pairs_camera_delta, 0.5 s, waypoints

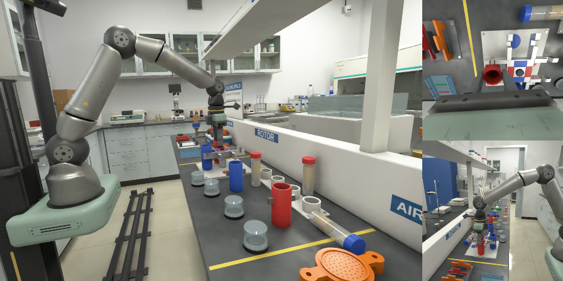R 30 6 879, 6 98 21, 28 19 -94, 42. Camera 283, -5 -98 -20

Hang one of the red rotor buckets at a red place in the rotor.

position x=+0 y=+0 z=+0 grip=+24
